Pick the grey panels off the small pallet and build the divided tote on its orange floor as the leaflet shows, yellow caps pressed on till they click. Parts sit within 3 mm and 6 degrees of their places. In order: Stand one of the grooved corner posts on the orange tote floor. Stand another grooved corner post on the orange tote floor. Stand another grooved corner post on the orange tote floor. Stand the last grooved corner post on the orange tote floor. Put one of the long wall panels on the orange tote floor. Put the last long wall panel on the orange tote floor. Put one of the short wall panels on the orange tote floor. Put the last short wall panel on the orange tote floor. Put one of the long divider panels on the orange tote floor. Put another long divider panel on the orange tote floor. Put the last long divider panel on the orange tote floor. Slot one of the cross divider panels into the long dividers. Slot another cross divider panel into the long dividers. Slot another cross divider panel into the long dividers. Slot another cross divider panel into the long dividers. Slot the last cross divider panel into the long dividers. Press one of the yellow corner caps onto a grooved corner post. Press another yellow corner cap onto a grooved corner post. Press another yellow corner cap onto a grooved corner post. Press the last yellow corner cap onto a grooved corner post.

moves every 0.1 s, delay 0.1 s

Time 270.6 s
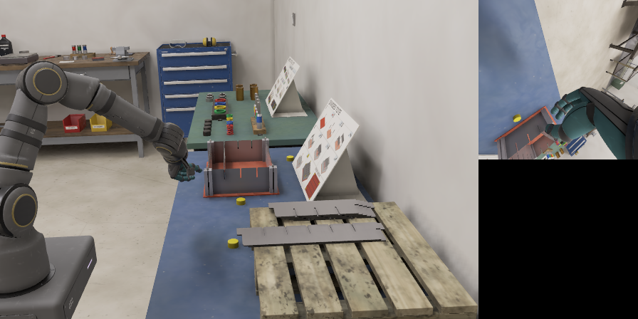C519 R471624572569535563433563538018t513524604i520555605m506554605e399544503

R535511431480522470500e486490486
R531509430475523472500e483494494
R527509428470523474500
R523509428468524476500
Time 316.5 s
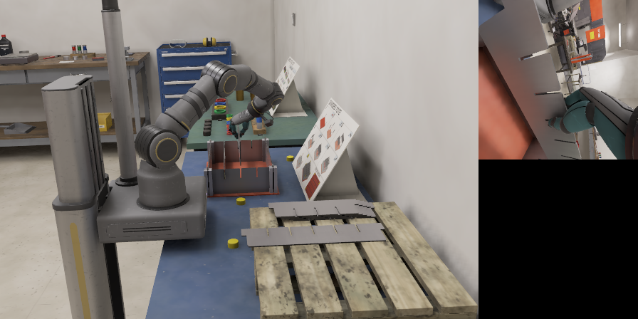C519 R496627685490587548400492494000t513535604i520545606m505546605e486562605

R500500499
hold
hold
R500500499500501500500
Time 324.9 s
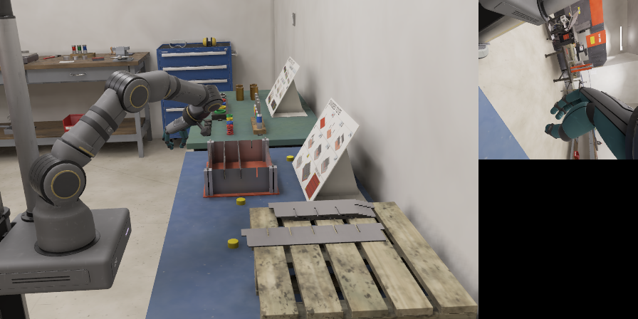C519 R447617626492587548400493496018t512524605i520554606m506554605e434558547

B495493500
B497490500
B496477500
R500498496501500500500 B493461500
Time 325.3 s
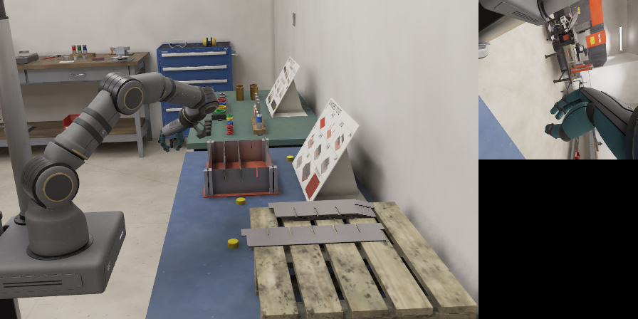C519 R445618620492588547400493496018t512524605i520554606m506554605e430558539

B491450500
B490445500
B490446500
B491453500
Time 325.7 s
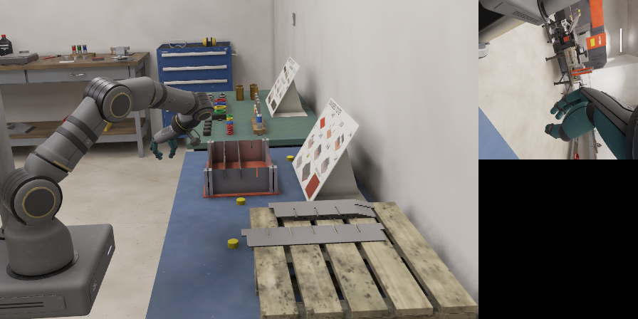C519 R442617599492587548400493496018t512524605i520554606m506554605e428558522

B493465500
B496480500
hold
hold
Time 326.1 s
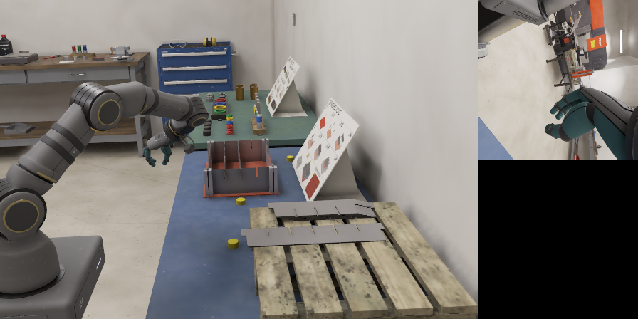C519 R440617586492587548400493496018t512524605i520554606m506554605e426558506

hold
hold
hold
R507500498502504497500
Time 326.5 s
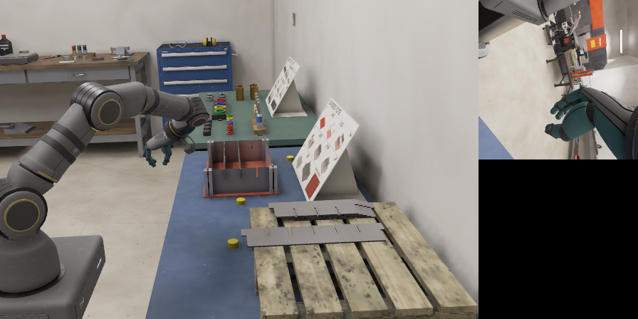C519 R441617587492587548400493496018t512524605i520554606m506554605e426558507

R515501497504510494500
R527504496508518490500
R537507495511525486500
R546513493514532482500
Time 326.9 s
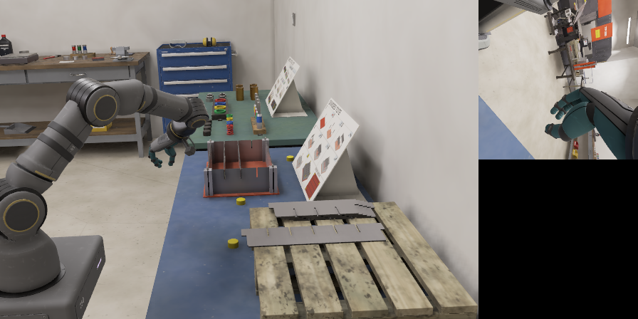C519 R448619587508584554401501512018t512524605i520554606m506554605e425554502

R552518490515537478500
R557523484514539474500
R557525479512538472500
R548522475506531475500
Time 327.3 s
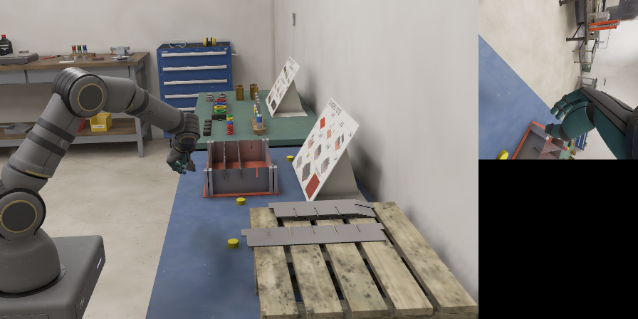C519 R464624585545569556414517547018t512524605i520554606m506554605e422549496

R535517475501522480500
R525512477497516484500
R521509479496512485500
R520508480496511486500
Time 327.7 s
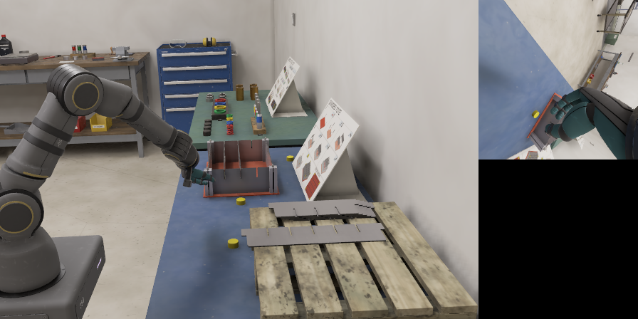C519 R478629576574553541436535568018t512524605i520554606m506554605e422546491

R520508475493509485500
R520508467486508483500
R520507459481507480500
R519502453476506478500
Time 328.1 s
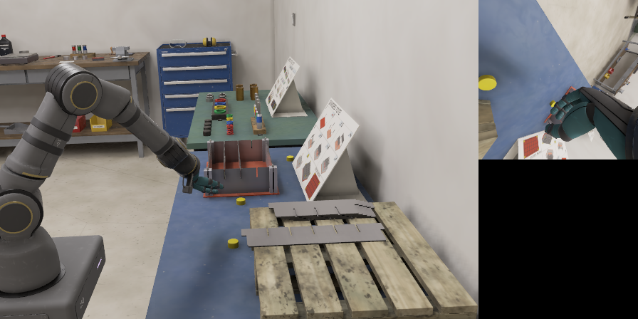C519 R484632568585544530449551569018t512524605i520554606m506554605e421546490

R517498448472504477500
R515494444468503477500
R512493441466502478500
R510491439464501478500
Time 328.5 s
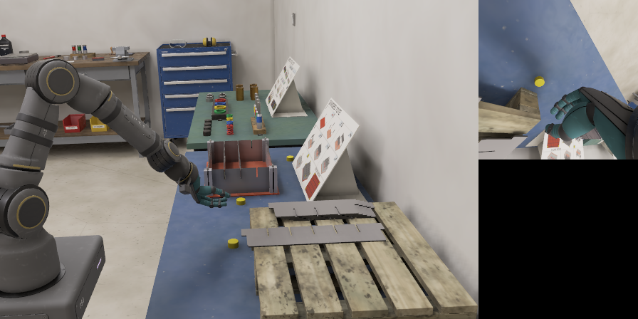C519 R489632548595527513470584546018t512524605i520554606m506554605e403543502

R508490440465501478500
R507490443467501478500
R505490453473501480500
R504491464479501484500
